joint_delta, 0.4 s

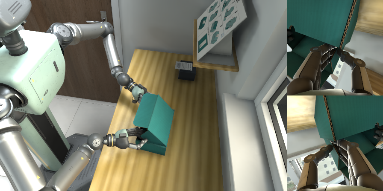R joints 66 42 -122 120 57 -43 -32, 567 -47 914, 88 41 -23, -39 91 15, 0, tips 0 -15 144, 23 -4 144, 0 2 146, -23 4 146. L joints 45 65 -93 119 33 -18 -24, 579 166 914, 86 -47 -18, 44 88 -18, 0, tips 0 13 144, 23 1 144, 0 -5 146, -23 -6 146. Torso joints 709. Base. Camera 655 -537 1810, -12 64 -76, 98 21 1

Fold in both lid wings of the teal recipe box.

R499500500500501501500501t500509496i500499500m500493497r500493497 L483523496542519495476504t500502500i500497500m500498500r500498500 B500500500
